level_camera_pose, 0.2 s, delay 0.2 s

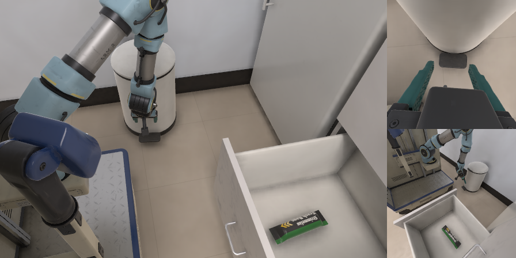R -160 874 758, -7 89 45, 100 5 7, 63. Camera 1064, 3 77 63, 100 -3 0
R460719439493589545600505507063

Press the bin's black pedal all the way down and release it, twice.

R460716439492589545600505507080
